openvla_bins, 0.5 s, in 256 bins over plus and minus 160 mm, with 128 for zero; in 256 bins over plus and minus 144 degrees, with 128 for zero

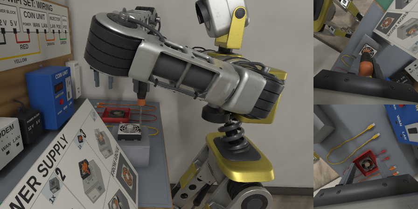R -249 -90 926, -6 94 34, -95 -16 27, 60. L -49 -53 640, -8 93 35, -90 9 -43, 29. Base. Camera 447, 6 -94 -34

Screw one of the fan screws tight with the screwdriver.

128 128 128 128 128 128 138 128 122 126 129 107 121 0 128 128 128
